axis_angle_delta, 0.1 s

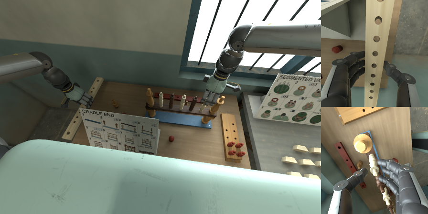R 500 -181 1015, -11 3 -99, -96 26 11, 33, tips 0 -25 145, 23 16 144, 0 26 147, -23 16 145. L 443 517 904, 0 -3 -100, 4 100 -3, 37, tips 0 27 146, 23 -27 148, 0 -28 148, -23 -28 147. Base. Head 8 60. Camera 121 11 1543, 49 7 -87, 14 -99 0

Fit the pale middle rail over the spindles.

right position: 0.2 -0.7 2.6; rotation: 0.13 -0.99 -0.08 0.3; gripper: 4.2; thumb: 0.0 -0.4 0.0; index: 0.0 1.0 0.1; middle: 0.0 0.3 0.0; ring: 0.0 1.0 0.1
left position: 0.2 -0.9 5.3; rotation: -0.08 -0.02 -1.00 0.9; gripper: 2.2; thumb: 0.0 -1.6 -0.5; index: 0.0 0.8 -0.2; middle: 0.0 0.8 -0.2; ring: 0.0 0.9 -0.2
base: 0.0 0.0 0.0
